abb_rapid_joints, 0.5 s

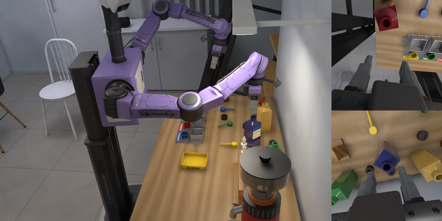R joints 85 15 112 56 -57 -133 -81, 628 -112 195, -1 0 -100, 20 98 0, 45. L joints 147 32 20 90 -10 -98 33, 496 321 233, -21 6 -98, -25 -97 0, 54. Torso joints 705. Base. Camera 370 -1279 905, -9 86 -51, 99 5 -10
T_ROB_R: MoveAbsJ [85.2,14.6,112.3,56.2,-56.9,-132.7,-80.9], vmax, fine, tool0;
T_ROB_R: g_MoveTo 45.0;
T_ROB_L: MoveAbsJ [147.0,32.0,20.0,90.1,-9.6,-98.0,33.2], vmax, fine, tool0;
T_ROB_L: g_MoveTo 54.0;
Set_torso [704.6];
Set_base [0.0,0.0,0.0];

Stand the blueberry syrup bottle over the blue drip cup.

T_ROB_R: MoveAbsJ [84.3,14.8,112.2,56.7,-58.8,-131.2,-81.8], vmax, fine, tool0;
Set_base [0.2,0.0,0.0];
